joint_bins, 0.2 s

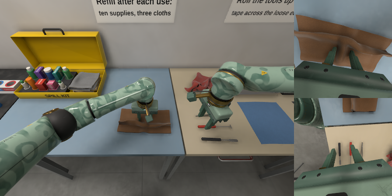R joints 101 51 -112 119 -121 87 -58, 396 -225 127, -1 0 -100, 98 17 -1, 46. L joints 60 7 -72 74 89 -111 96, 474 9 18, 1 1 -100, 3 100 1, 41. Torso joints 380. Base. Head 0 49. Camera 129 0 564, 66 0 -75, 0 -100 0

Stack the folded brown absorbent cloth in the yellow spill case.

128 128 128 128 128 128 128 107 128 129 128 129 128 128 128 95 128 128 128 128 128 128
